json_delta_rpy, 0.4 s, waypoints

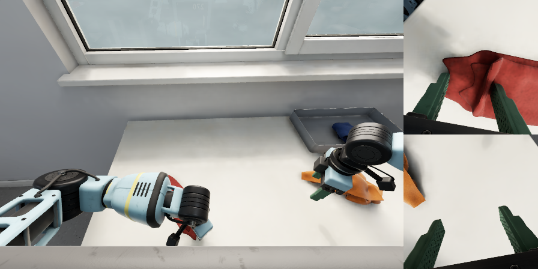R 372 -356 902, 0 0 -100, -87 49 0, 70. L 296 25 776, 4 4 -100, 78 62 5, 54. Base. Head 0 48. Camera 156 0 1379, 67 0 -74, 0 -100 0

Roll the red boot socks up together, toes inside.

{"right": {"position": {"x": 0.0, "y": 0.1, "z": 0.0}, "rotation": {"roll": 0.0, "pitch": 0.0, "yaw": 0.1}}, "left": {"position": {"x": 0.9, "y": 0.2, "z": -3.0}, "grip": 0.46}, "base": {"forward": -0.1, "left": 0.1, "turn_left": 0.0}, "head": {"pan": 0.0, "tilt": -0.1}}
